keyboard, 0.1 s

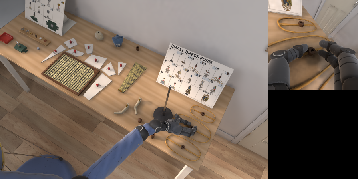R 352 1301 534, 88 44 17, 36 -38 -86, 30, tips 0 -26 176, 15 26 178, -15 26 178. Base. Camera 2087, 0 85 53, 100 0 0

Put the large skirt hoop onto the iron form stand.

> d1 z2
